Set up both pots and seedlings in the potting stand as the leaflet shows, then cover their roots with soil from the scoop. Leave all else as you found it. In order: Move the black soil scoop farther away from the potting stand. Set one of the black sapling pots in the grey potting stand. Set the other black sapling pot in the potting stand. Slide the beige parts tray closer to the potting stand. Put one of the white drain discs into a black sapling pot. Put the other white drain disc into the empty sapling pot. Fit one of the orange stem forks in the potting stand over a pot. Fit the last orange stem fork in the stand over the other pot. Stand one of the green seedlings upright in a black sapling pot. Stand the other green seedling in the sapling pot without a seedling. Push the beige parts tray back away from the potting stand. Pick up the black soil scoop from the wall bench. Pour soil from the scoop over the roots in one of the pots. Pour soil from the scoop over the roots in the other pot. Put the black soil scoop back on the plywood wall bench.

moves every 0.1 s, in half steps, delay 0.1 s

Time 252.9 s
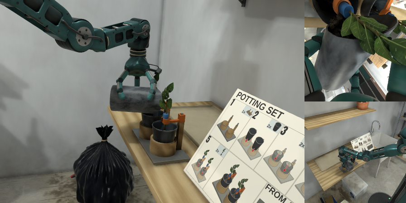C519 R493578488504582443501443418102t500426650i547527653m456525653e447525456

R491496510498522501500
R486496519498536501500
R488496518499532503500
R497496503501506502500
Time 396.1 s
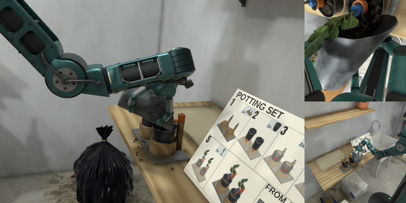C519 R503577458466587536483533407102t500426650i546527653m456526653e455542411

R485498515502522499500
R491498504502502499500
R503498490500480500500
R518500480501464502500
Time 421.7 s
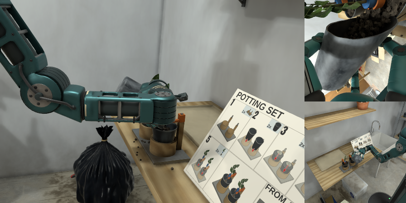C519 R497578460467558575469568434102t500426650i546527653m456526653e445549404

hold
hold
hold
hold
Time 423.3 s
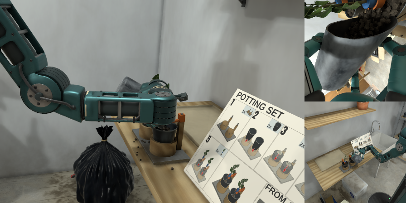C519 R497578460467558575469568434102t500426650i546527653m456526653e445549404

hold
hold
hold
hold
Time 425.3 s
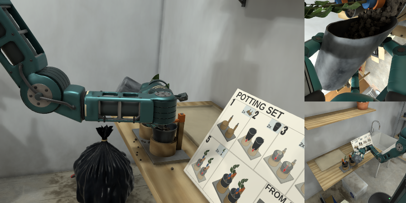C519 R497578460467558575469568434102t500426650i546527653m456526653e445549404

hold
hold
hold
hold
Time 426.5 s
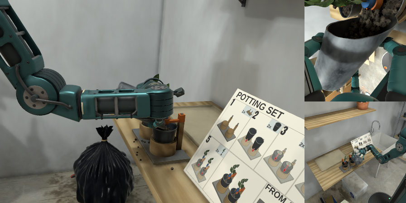C519 R496580459475568569483567428102t500426650i546527653m456526653e442550404

R500508496493498483500
R496508495490498480500
R494508496490498480500
R494508496492498480500
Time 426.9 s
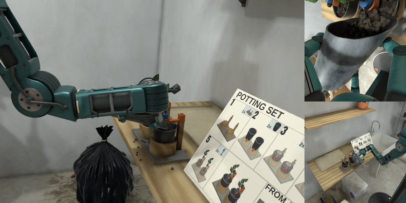C519 R496582458484575564493563423102t500426650i546527653m456526653e439552405

R495508498491498478500
R495508498491498478500
R495506498491500478500
R495506498491500478500
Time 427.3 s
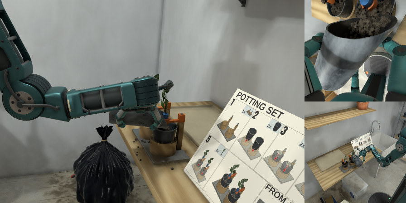C519 R496584457496581558504558419102t500426650i546527653m456526653e434554405

R494506496492498480500
R499508492496492480500
R500510489501488480500
R494510496502498480500
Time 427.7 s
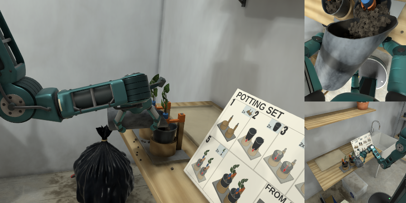C519 R495586456507584554516553416102t500426650i546527653m456526653e429556406

R488510507502512480500
R483510516501518480500
R485508515500516478500
R492508501502502478500
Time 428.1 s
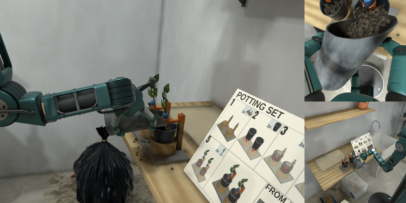C519 R494589458524581553517551415102t500426650i546527653m456526653e419559405

R500508489502490480500
R507508484502484484500
R505508487503486490500
R501504497501498491500
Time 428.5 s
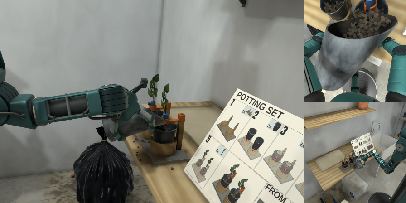C519 R494591456531577556530548418102t500426650i546527653m456526653e415560405

R492504507501508491500
R488502513501512491500
R489502511501512491500
R496504502501504491500
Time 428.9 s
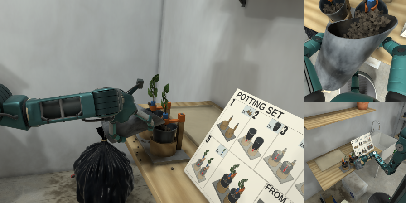C519 R493592457539574554528547416102t500426650i546527653m456526653e411561404

R503504492501494491500
R505502491502492495500
hold
R499498498500500500500
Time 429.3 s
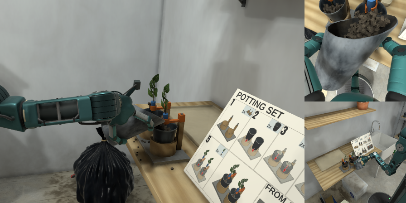C519 R493592456541572556533546417102t500426650i546527653m456526653e409561404

hold
hold
hold
R500500500
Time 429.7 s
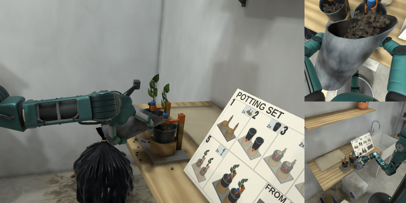C519 R493592456541572556532546417102t500426650i546527653m456526653e409561404

hold
hold
hold
hold
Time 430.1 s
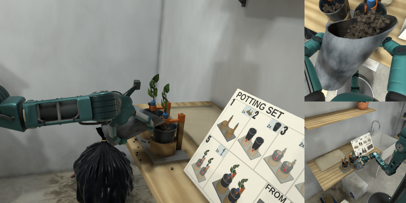C519 R493592456541572556532546417102t500426650i546527653m456526653e409561404

hold
hold
hold
R488494503499500498500
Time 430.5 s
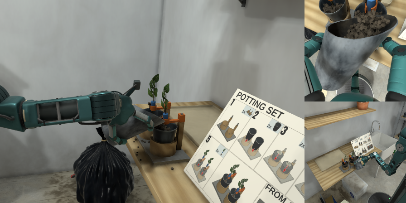C519 R493592456541572556532546417102t500426650i546527653m456526653e409561404

R476490504
R468490502
R466490501503500501500
R457494505505496502500
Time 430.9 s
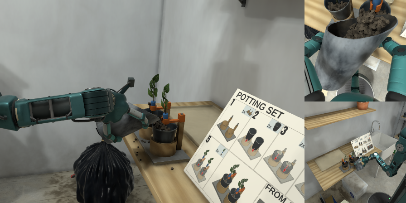C519 R488591457542572555533545417102t500426650i546527653m456526653e405561404

R451496512508492503500
R455492532512488502500
R464488554513484501500
R475486566512484502500
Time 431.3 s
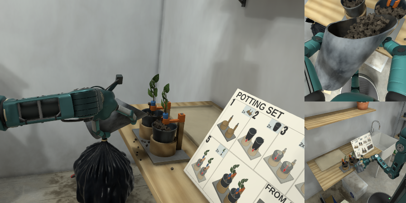C519 R478589462537569563537551422102t500426650i546527653m456526653e398561403

R483486570511484500500
R488486572511486500500
R491486573512490502500
R493488572510494503500
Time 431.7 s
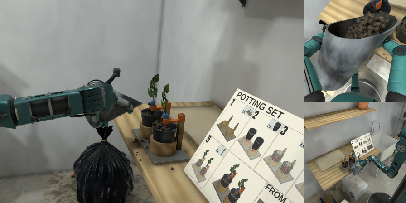C519 R475586478530564571545556431102t500426650i546527653m456526653e402561404

R495490573510496503500
R498494574508498503500
R502496575508502503500
R508500572507508506500
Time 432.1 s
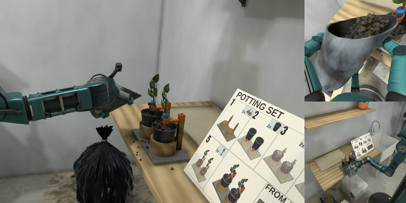C519 R474585494527560575545561435102t500426650i546527653m456526653e408561407

R512504571505514507500
R517508569505518507500
R521510563503522507500
R523514551500524506500
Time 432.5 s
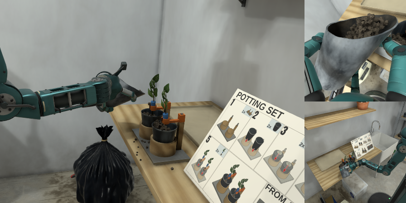C519 R477586510532559574535566433102t500426650i546527653m456526653e413560413

R526514541500524504500
R527514534500526504500
R525514529500526504500
R522514523499524503500
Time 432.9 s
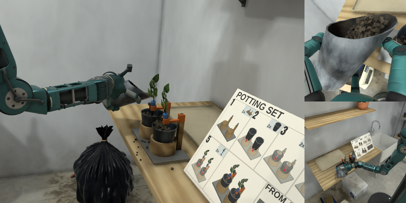C519 R483590519542561567519566428102t500426650i546527653m456526653e416558419

R524512521498524501500
R520510518496526502500
R517508515496526502500
R514508514498524501500
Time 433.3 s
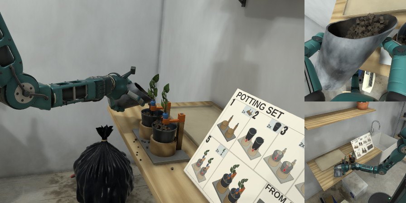C519 R488593523553563557504565424102t500426650i546527653m456526653e418557425

R513508512498524501500
R511506511497524499500
R506502510497524499500
R502500510497526499500
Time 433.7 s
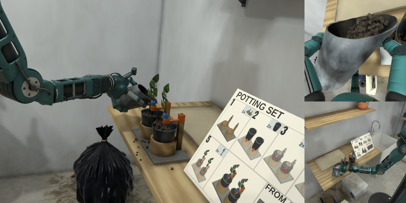C519 R491595525562564545490563423102t500426650i546527653m456526653e419555430

R500498511497526499500
R495498509497524499500
R490496508497524497500
R483492507497526497500
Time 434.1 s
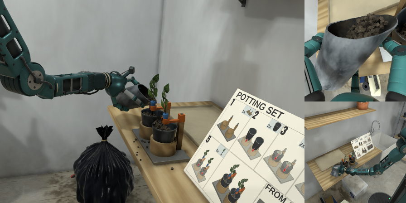C519 R491595527570565531476562425102t500426650i546527653m456526653e418552437

R479488506497526497500
R474488506497524497500
R471486503497524497500
R473488498498520496500
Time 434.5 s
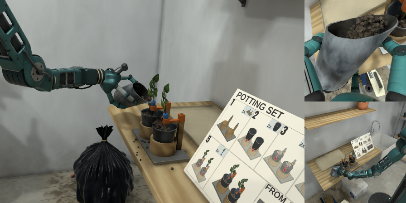C519 R486593528576563516464561430102t500426650i546527653m456526653e416549445

R478492489499516498500
R494498479501510502500
R506502474503506503500
R509504479
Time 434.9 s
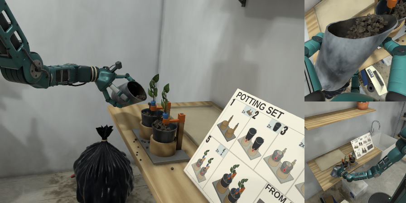C519 R483592525577563508457561434102t500426650i546527653m456526653e413548448

hold
hold
hold
hold
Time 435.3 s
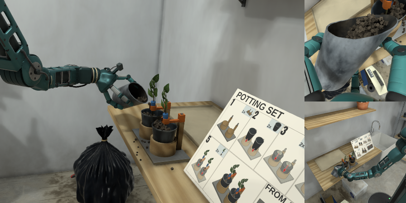C519 R484592523577564508456561434102t500426650i546527653m456526653e413549446

hold
hold
hold
hold
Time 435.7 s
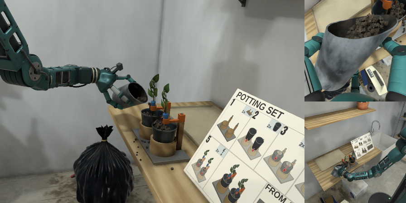C519 R484592523577564508456561434102t500426650i546527653m456526653e413549446

R500500500
hold
hold
hold
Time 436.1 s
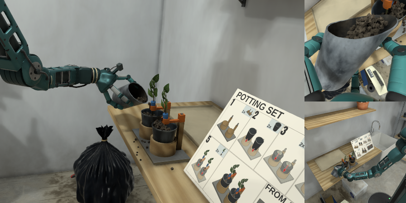C519 R484592523577564508456561434102t500426650i546527653m456526653e414549446

hold
hold
hold
hold
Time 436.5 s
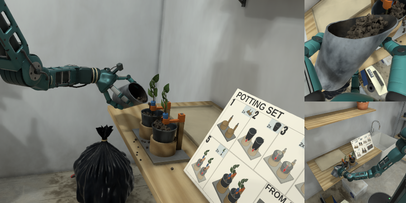C519 R484592523577564508456561434102t500426650i546527653m456526653e414549446

hold
hold
hold
hold
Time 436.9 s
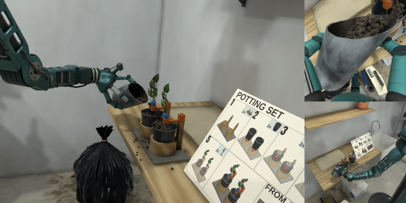C519 R484592523577564508456561434102t500426650i546527653m456526653e414549446

hold
hold
hold
R506498489508500503500
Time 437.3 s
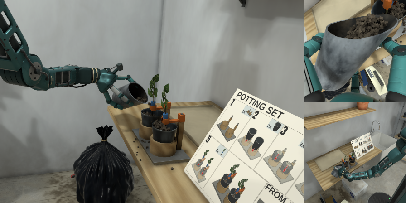C519 R484592523577564508456561434102t500426650i546527653m456526653e414549446

R513496479515502509500
R517486474522506521500
R517474478529510529500
R511472485528510527500
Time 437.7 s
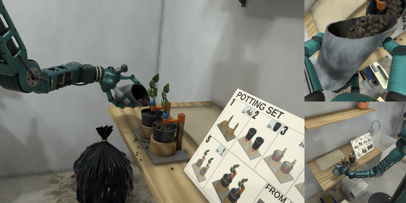C519 R487591519570570514447564444102t500426650i546527653m456526653e414552441

R507476491522508523500
R505480491519506520500
R505482491521504520500
R507482491520504518500
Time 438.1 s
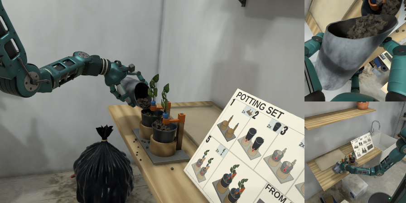C519 R488586517557578524433562458102t500426650i546527653m456526653e415553436

R507482491519506516500
R507484491519506516500
R510484492520506518500
R510482492520504518500
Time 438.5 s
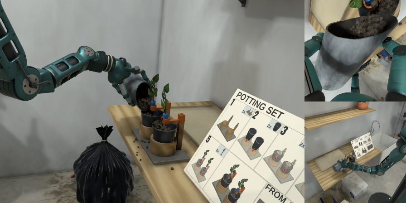C519 R489583516548581534424558470102t500426650i546527653m456526653e417554433

R509480490519504516500
R508478488521504515500
R507480486521504513500
R502486484515494511500
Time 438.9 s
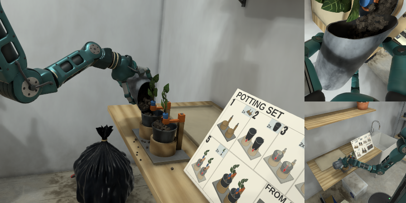C519 R491579514539580545417552481102t500426650i546527653m456526653e418555431

R498492486509488505500
R502494495505500502500
R509496505506518504500
R512494513508526503500
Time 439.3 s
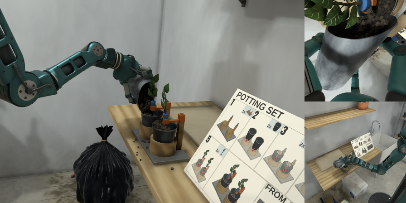C519 R492577512535578551415549483102t500426650i546527653m456526653e418556427

R512494513507524501500
R505494502507506501500
R495494489505488502500
R488496477504474500500
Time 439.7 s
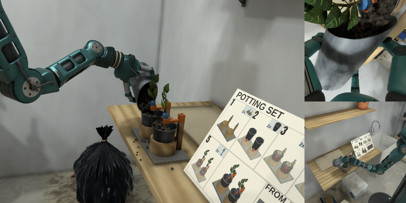C519 R493577514539577551412548495102t500426650i546527653m456526653e419555430

R488496477504470498500
R498496494504494498500
R511498515502524499500
R515500526501538497500
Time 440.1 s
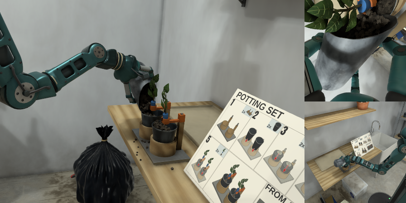C519 R492576511534575556413548488102t500426650i546527653m456526653e418557425

R516498524501536497500
R502498506501508497500
R488498486502478499500
R484498472502464499500
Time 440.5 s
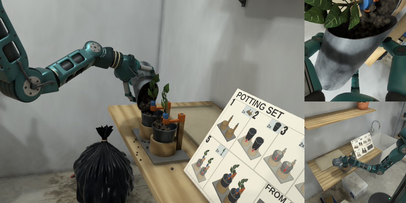C519 R494577514542575551413549500102t500426650i546527653m456525653e419555431

R486496476504466498500
R498498494504494498500
R509500516502524499500
R516500528501538497500
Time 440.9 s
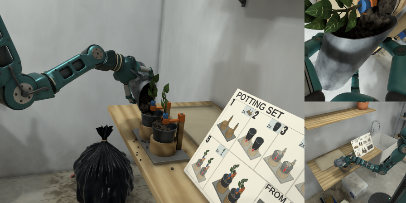C519 R493576511536573558414550490102t500426650i546527653m456526653e417557425

R516498524503536497500
R504496505503508497500
R489496483502478499500
R482498473502464499500
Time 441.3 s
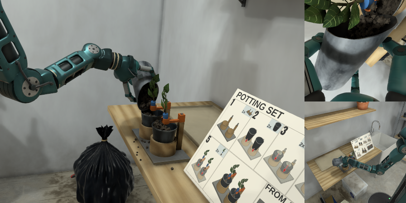C519 R495576515545572553414551502102t500426650i546527653m456525653e418555431

R484496476504466498500
R496496495504494498500
R509500518502524499500
R518500527501538497500
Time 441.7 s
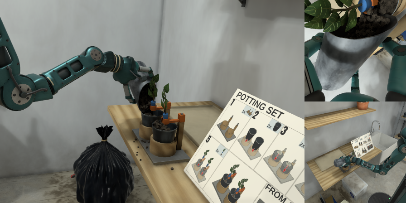C519 R493576511538571559415552493102t500426650i546527653m456525653e416557424

R518498523501536497500
R503496503501508497500
R490496487502480499500
R489496483502480499500
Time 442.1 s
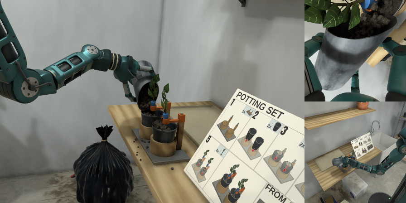C519 R495576515547570554415553505102t500426650i546527653m456525653e418555431

R494494491
hold
hold
hold
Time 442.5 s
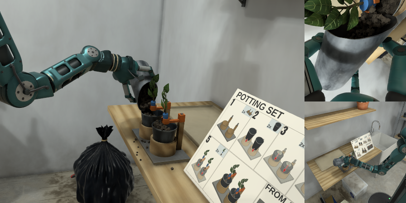C519 R494576513544570557415553500102t500426650i546527653m456525653e417556427

hold
hold
R501496497
hold
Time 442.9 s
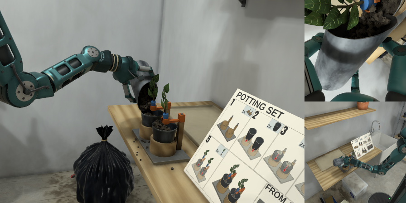C519 R494576513544570557415553500102t500426650i546527653m456525653e417556427

R500498500
hold
hold
hold
